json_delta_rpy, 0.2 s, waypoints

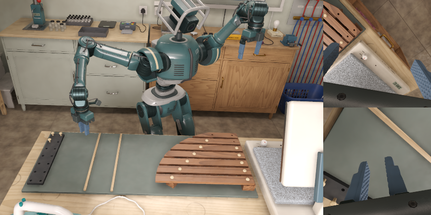R 120 -619 98, 0 0 -100, 96 29 0, 25. L 414 117 451, 1 0 -100, 0 100 0, 110. Base. Camera 1175 -984 952, -66 52 -55, 59 81 5

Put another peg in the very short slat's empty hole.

{"right": {"position": {"x": -31.0, "y": -45.0, "z": -3.4}, "rotation": {"roll": 0.0, "pitch": 0.0, "yaw": -9.3}}, "left": {"position": {"x": 0.1, "y": -0.1, "z": -0.2}}, "base": {"forward": 0.2, "left": 0.0, "turn_left": 0.0}}
